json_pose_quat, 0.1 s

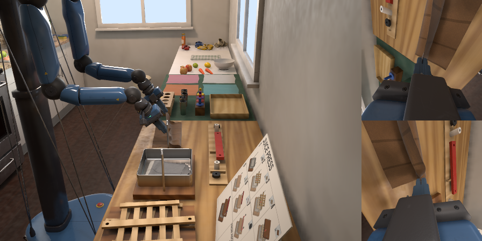R 531 -129 88, 57 17 -80, 82 0 58, 2. L 517 109 88, 58 -7 -81, -82 -7 -57, 2. Base. Camera 649 -1468 709, -3 92 -40, 100 2 -3
{"right": {"position": [0.531, -0.129, 0.088], "rotation": [0.155, 0.654, 0.688, 0.273], "gripper": 0.002}, "left": {"position": [0.517, 0.109, 0.088], "rotation": [0.183, -0.691, 0.656, -0.244], "gripper": 0.002}, "base": [0.000, 0.000, 0.000]}

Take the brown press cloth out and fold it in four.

{"right": {"position": [0.516, -0.128, 0.070], "rotation": [0.167, 0.649, 0.687, 0.281], "gripper": 0.000}, "left": {"position": [0.503, 0.108, 0.070], "rotation": [0.191, -0.688, 0.653, -0.253], "gripper": 0.000}}
